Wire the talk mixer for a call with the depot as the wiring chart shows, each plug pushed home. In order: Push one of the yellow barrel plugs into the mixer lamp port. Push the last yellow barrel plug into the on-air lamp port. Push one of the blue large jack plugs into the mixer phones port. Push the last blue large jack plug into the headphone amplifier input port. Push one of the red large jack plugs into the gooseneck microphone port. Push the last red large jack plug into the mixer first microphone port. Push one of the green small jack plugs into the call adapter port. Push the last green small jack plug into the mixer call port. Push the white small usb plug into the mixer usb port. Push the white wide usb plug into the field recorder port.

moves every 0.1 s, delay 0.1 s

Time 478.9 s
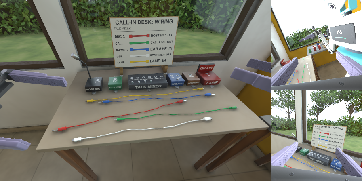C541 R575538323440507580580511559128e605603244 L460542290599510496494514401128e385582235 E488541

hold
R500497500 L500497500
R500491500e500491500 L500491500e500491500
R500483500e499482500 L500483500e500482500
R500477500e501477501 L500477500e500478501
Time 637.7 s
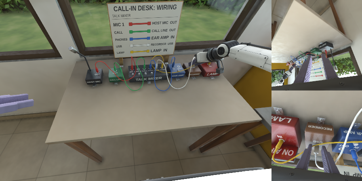C550 R597616410493577563401500489032e613543295 L406584314548557566419500558033e375559195 E494550

R501494495
R502489489
R502482481
R503479470500499500500
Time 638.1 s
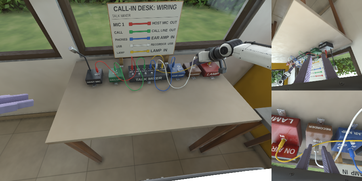C550 R597613406493577563401500489032e616542293 L406584314548557566419500558033e375559195 E494550

R505480459501496500500
R506484451503491501500
R504487447505485502500
R499488445505482502500
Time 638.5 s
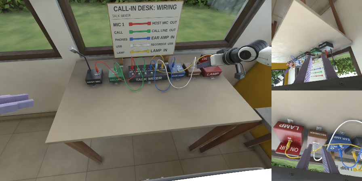C550 R599604387487574565402500480032e630537277 L406584314548557566419500559033e375559195 E494550

R492486445506480503500
R485482447506479504500
R481481448506479504500
R477480449506479504500
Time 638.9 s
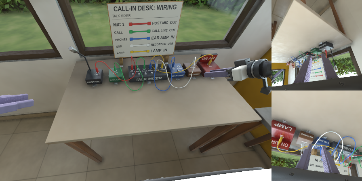C550 R596597363465567565412500452032e639536252 L406584314548557566419500559033e375559195 E494550

R475478450506479505500e503501458 Le500500501
R475479453505481505500
R477480457504485504500
R482485464502490503500
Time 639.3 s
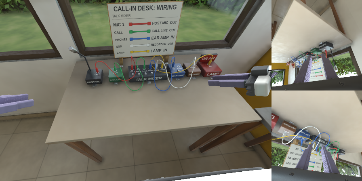C550 R585588342444560557429500430032e641536233 L406584314548557566419500558033e375559195 E494550

R487489476
R493494487
hold
hold
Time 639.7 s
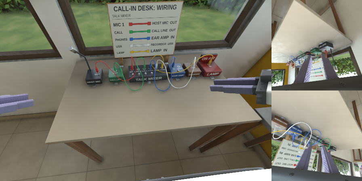C550 R581584333440558555433500426032e640536223 L406584314548557566419500558033e375559195 E494550

hold
R499500500
hold
hold
